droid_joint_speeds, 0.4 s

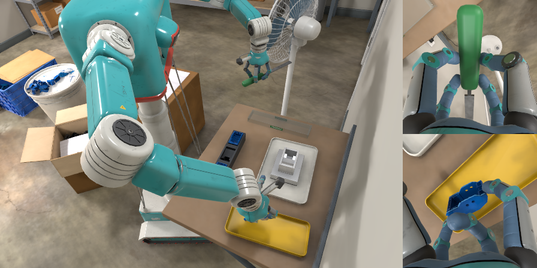R joints 44 88 -84 96 -80 31 -64, 386 -496 82, 23 20 -95, -25 -93 -25, 71, tips 0 -102 103, 31 0 126, 0 -17 79, -30 0 126. L joints 62 30 -70 89 -112 85 -126, 447 99 124, 0 -1 -100, -96 26 -1, 33, tips 0 22 122, 24 0 122, 0 -24 122, -23 0 122. Torso joints 612. Base. Camera 308 -868 813, -9 69 -72, 99 3 -10

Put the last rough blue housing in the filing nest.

[-1.12, 0.26, 0.67, 0.40, 1.44, -0.68, -1.16, 0.44, 0.000, 0.000, 0.000, 0.000, 0.000, 0.000, 0.000, 0.000, 0.000, 0.000, 0.000, 0.000, 0.00, 0.00, 0.00, 0.00, 0.00, 0.00, 0.00, 0.86, 0.000, 0.000, 0.000, 0.000, 0.000, 0.000, 0.000, 0.000, 0.000, 0.000, 0.000, 0.000, 0.000, 0.000, 0.000, 0.000]
